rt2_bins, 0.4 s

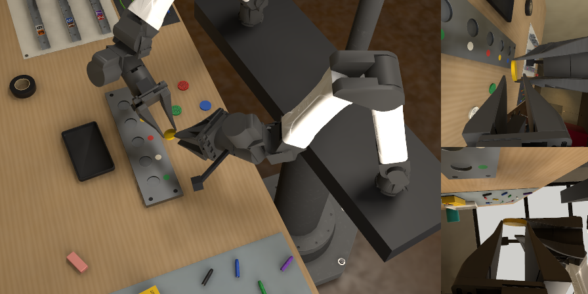R 448 -42 112, -10 89 -45, -98 -2 19, 29. L 435 -2 116, 35 -87 -35, 20 -30 93, 22. Camera 771 685 1231, -30 -47 -83, -86 50 3

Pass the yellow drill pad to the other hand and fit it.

0 128 128 128 128 128 128 162 130 125 127 128 128 128 180
